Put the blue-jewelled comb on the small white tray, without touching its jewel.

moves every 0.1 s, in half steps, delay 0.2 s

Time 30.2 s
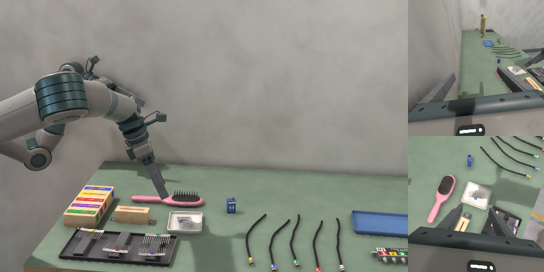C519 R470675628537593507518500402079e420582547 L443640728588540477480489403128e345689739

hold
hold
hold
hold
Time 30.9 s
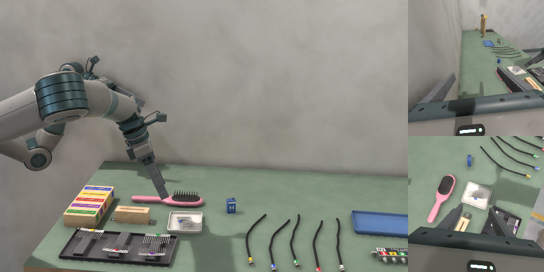C519 R470675628537593507518500402079e420582547 L442640728588540477480489403128e345689739

done
